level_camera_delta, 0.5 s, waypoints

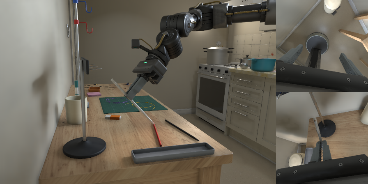R -22 133 584, -59 72 -37, -43 11 90, 6. L 567 -48 295, 0 100 0, -77 0 64, 110. Camera 1129, 0 21 98, 100 -1 0

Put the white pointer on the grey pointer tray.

R572560428530510438495 L500500500
